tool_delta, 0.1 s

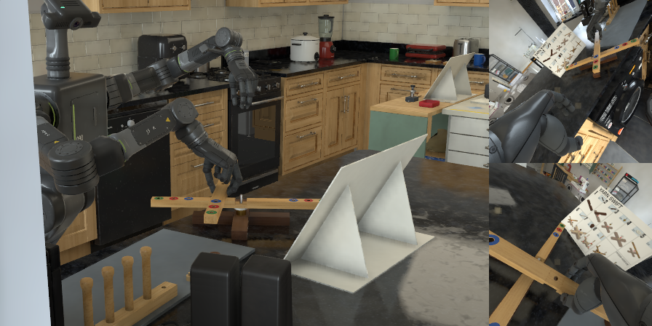R -53 504 1661, 1 100 9, 99 0 -11, 24, tips 14 26 124, 23 65 126, 7 65 125, -10 43 56, -22 42 51. L -12 375 2185, 0 100 -1, -49 1 87, 49, tips 15 -15 124, 24 -79 125, 7 -79 126, -10 -40 66, -21 -39 59. Camera 625, 0 25 97, 100 -1 0

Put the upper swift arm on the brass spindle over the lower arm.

R540532505500501494486t504532488i498483494m499486494r500499500l500500500 L499500501500500500501t500501500i500500500r500500500l500500500
